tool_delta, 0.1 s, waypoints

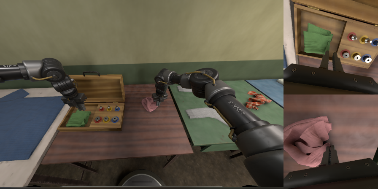R 135 618 503, -2 100 0, 96 2 28, 3. L -386 497 369, 0 100 0, 100 0 1, 13. Base. Head 0 45. Camera 632, 0 71 71, 100 0 0

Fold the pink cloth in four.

R500500500500500500497 L501500500500500500500 B500500500 E501500
